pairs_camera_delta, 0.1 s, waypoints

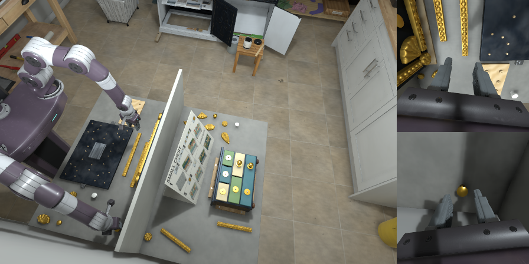R -407 460 1080, -2 49 87, 100 -6 6, 42. L -368 -32 1271, -3 49 87, -91 -38 18, 41. Base. Camera 1255, 3 -49 -87

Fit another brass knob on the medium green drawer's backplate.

R: position x=+17 y=+7 z=-1 rotation rx=+0.5 ry=-15.1 rz=-26.4 | L: position x=+1 y=+1 z=+0 rotation rx=-0.2 ry=+0.1 rz=-0.2 | base forward=+1 left=-1 turn_left=+0.0
